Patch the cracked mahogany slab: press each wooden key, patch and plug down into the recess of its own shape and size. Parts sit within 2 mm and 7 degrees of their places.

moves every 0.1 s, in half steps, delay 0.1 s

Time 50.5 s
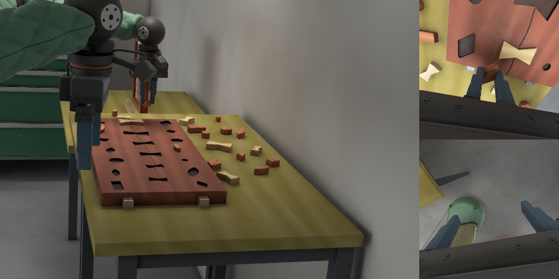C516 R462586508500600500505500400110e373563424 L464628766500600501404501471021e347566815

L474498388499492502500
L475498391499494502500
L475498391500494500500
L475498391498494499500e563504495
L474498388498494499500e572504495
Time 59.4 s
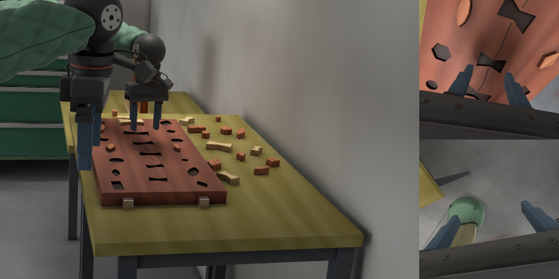C516 R462586508500600500505500400110e373563424 L470632714500600500412500452056e387570809

L571498585500496500500
L571498582
L574498584
L574498584501498498500
L573498581e528498491
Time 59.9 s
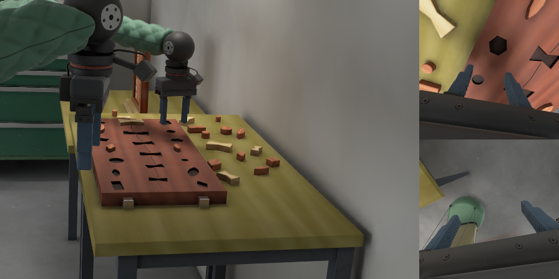C516 R462586508500600500505500400110e373563424 L489632735499600499414499450056e386571809

L573498581501498498500e531498490
L571498580501498498500e534496489
L570498582e537506487
L572498583501498498500e540504486
L573502581503496499500
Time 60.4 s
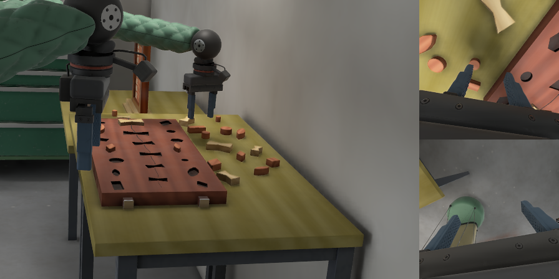C516 R462586508500600500505500400110e373563424 L508632757500600499414499448056e392570807

L572504579
L561504567501498498500
L545506554501498498500
L528506535
L517506519
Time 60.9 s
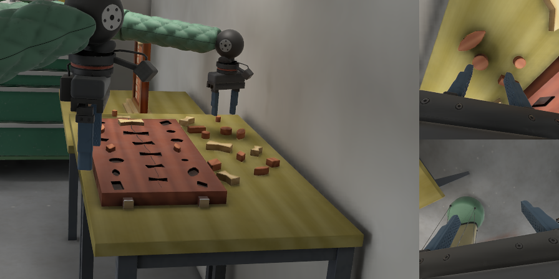C516 R462586508500600500505500400110e373563424 L524634775500600500416500446056e401571804

L507504508
hold
hold
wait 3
L498496496
hold
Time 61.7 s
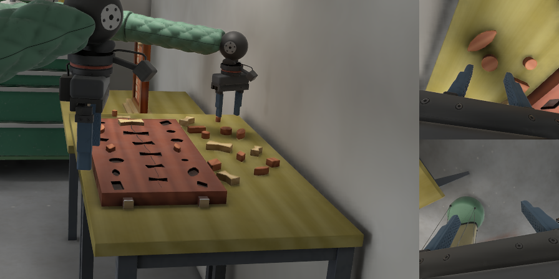C516 R462586508500600500505500400110e373563424 L527635778500600500416500446056e403572803

hold
hold
Re508488502 L498512499e513498494
L498526499
L497538501
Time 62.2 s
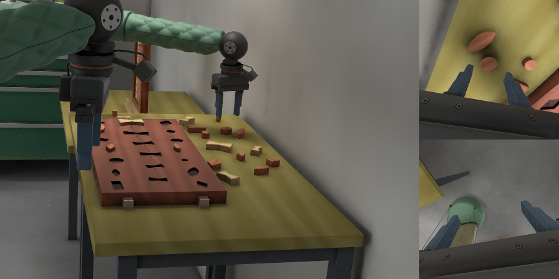C516 R462586508500600500505500400110e373563424 L527636777500600500416500446056e403572803

L497544501
L498538499
L498526499
L498514499
L498508499
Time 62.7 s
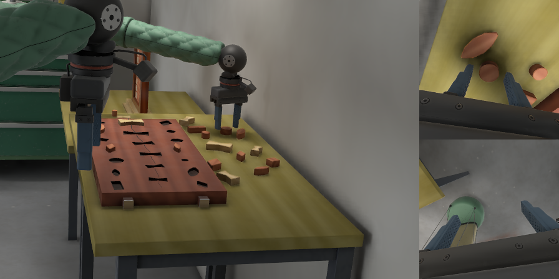C516 R462586508500600500505500400110e373562424 L527646777500600500416500446056e403574803

hold
hold
L498496499500500500460
L498496499500500500460
L498496499500500500460
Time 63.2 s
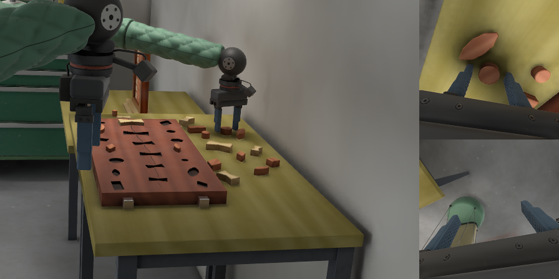C516 R462586508500600500505500400110e372562424 L527647777500600500416500446056e403575803

L498496499500500500460
L498496499500500500490
L497496501500500500490
L497498501500500500490
hold
hold
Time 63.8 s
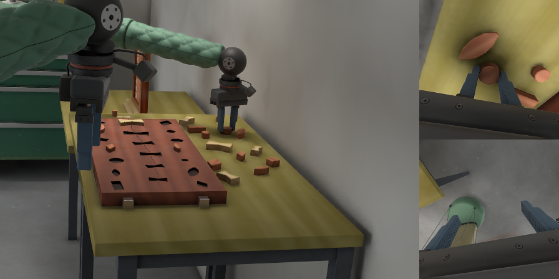C516 R462586508500600500505500400110e373562424 L527647778500600500416500446034e403575803

L498496499
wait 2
L498484499
L498468496
L489450487
L477438471
L463434449e487480506
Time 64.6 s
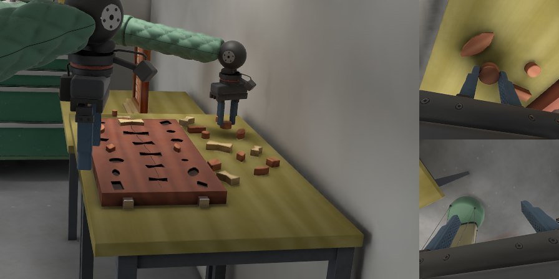C516 R462586508500600500505500400110e372562424 L525641776500600500416500446034e403573803

L450440427e487480506
L441456413e482488508
L436470406e488498505
L435484408e491498504
L435494405
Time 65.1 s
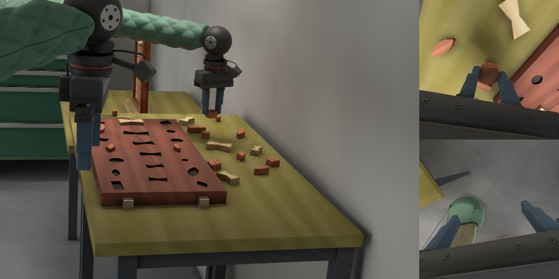C516 R462586508500600500505500400110e372561424 L512629756500600501416501446034e396569806

L433498404
L433498404
L433498404
L434500402
L434500402e520500493
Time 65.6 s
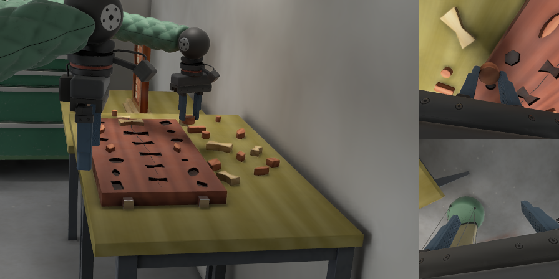C516 R462586508500600500505500400110e373562424 L496629731500600501416501446034e394570807

L433500404
L434496407
L433498404
L435498405
L436500406e549502480
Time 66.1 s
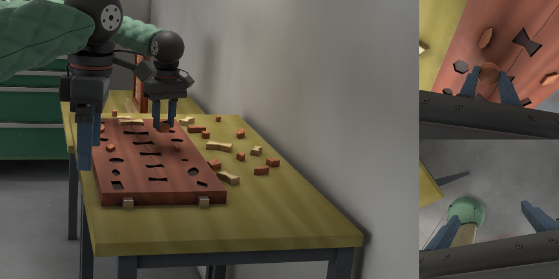C516 R462586508500600500505500400110e373562424 L479629706500600501416501446034e399570805

L435500405
L433500404
L435502408
L438504411
L445506422
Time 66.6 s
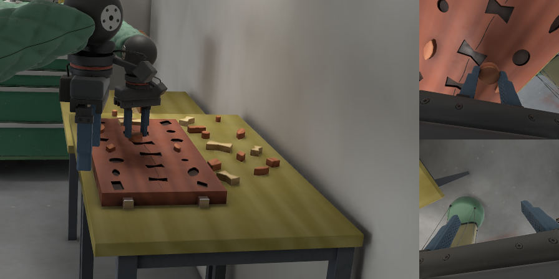C516 R462586507500600500505500400110e373562424 L463630682500600501416500446034e412572799

L455508437
L468508459e539504476
L479508476e525502484
Le510502494
hold
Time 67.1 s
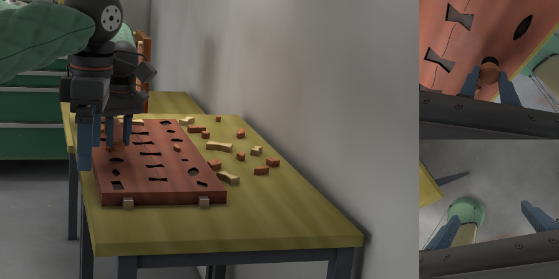C516 R462586507500600500505500400110e373562424 L454632669500600500416500446034e423574792

L499498502
hold
L497500501
L499510502
L498524503
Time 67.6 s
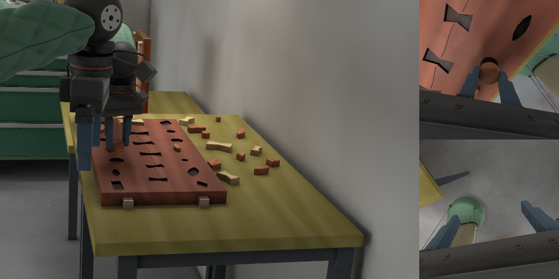C516 R462586507500600500505500400110e373562424 L454633669500600500416500446034e424574791

L496530502
L496528502
L499520502
L499518502
L499522502
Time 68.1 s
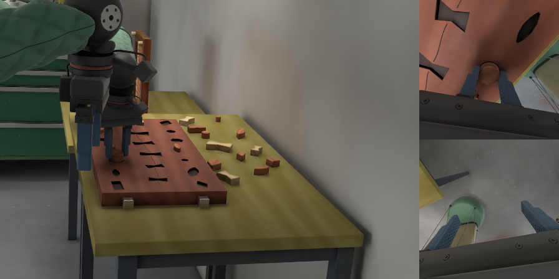C516 R462586507500600500505500400110e373562424 L454640670500600500416500446034e423578791

L497526501
L499534502
L499536502
L499534502
hold
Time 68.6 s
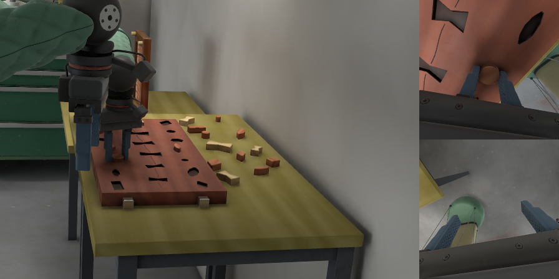C516 R462586507500600500505500400110e373561424 L454641669500600500416500446034e423579791

hold
hold
L499526502
L499524502
L499530502
L497536501
L497538501
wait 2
